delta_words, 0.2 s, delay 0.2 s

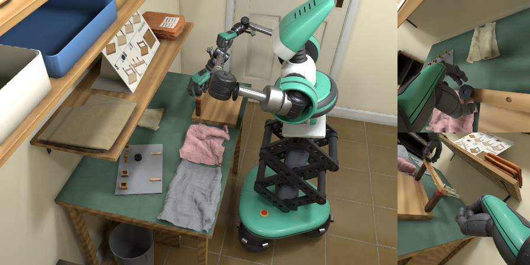R 132 1123 1913, -40 86 -32, -68 -51 -53, 0, tips 35 65 102, 20 42 64, 5 40 64, -10 38 59, -22 37 55. L 4 1109 1511, 0 100 0, 94 0 35, 50, tips 15 -14 124, 24 -79 125, 6 -79 125, -10 -40 66, -22 -39 60. Base. Camera 1286, 0 67 74, 100 0 0

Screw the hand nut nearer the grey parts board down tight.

R right 0t500500501i500500500m500500500r500499500l500500500 L right 0 tipaway 0 close 11t500494500i499506500m500506500r500500499l500500499 B500500500
